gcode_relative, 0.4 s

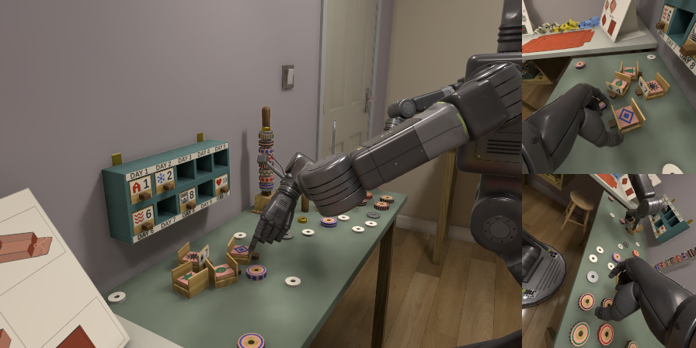R 301 -217 132, 0 0 -100, 26 97 0, 45, tips 15 6 124, 15 88 125, 6 44 74, -10 40 66, -21 39 59. L 489 296 58, 44 16 -88, 35 -94 0, 45, tips 15 -6 124, 15 -87 125, 7 -44 74, -10 -40 66, -22 -39 60. Base. Camera 13 1037 499, 50 -81 -29, -85 -52 -1

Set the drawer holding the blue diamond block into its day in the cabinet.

T1 G91 G1 X0.0 Y0.0 Z0.0 A0.0 B0.0 C0.0 S44.8
T2 G91 G1 X11.8 Y4.6 Z-30.5 A0.0 B0.0 C0.0 S45.2
